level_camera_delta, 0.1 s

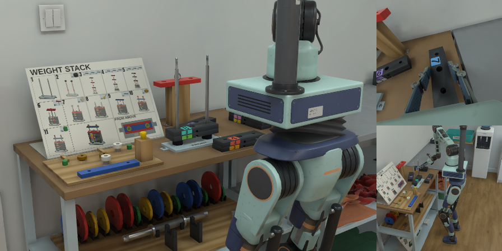R 244 454 1818, -51 60 61, 77 0 64, 55. Base. Camera 502, 0 27 96, 100 0 0

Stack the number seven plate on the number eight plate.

R497493498500498500490 B500500500
